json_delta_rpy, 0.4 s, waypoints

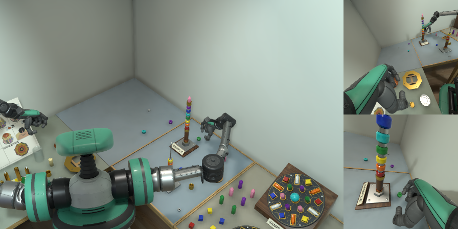R 478 -602 849, -2 32 -95, 100 4 -1, 20, tips 17 22 106, 17 72 108, 6 44 74, -10 40 66, -21 39 59. L 422 198 1067, -22 -21 -95, -70 72 0, 16, tips 17 -25 106, 17 -69 107, 6 -43 74, -10 -40 66, -21 -39 60. Base. Camera -947 -49 2257, 74 -19 -64, -22 -97 4

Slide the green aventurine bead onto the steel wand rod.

{"right": {"position": {"x": 58.1, "y": 3.1, "z": -69.3}, "rotation": {"roll": -0.2, "pitch": -0.1, "yaw": -1.7}, "index": {"index_x": -0.5, "index_y": 0.0, "index_z": -0.1}, "middle": {"middle_x": 0.0, "middle_y": 0.0, "middle_z": 0.1}, "little": {"little_x": 0.3, "little_y": 0.0, "little_z": 0.1}}, "left": {"position": {"x": 0.0, "y": 0.1, "z": 0.0}, "thumb": {"thumb_x": 0.0, "thumb_y": 0.2, "thumb_z": 0.1}, "index": {"index_x": 0.0, "index_y": -0.1, "index_z": 0.1}, "middle": {"middle_x": -0.5, "middle_y": 0.0, "middle_z": -0.3}, "ring": {"ring_x": -0.1, "ring_y": -0.1, "ring_z": -0.8}, "little": {"little_x": 0.2, "little_y": 0.0, "little_z": 0.1}}}
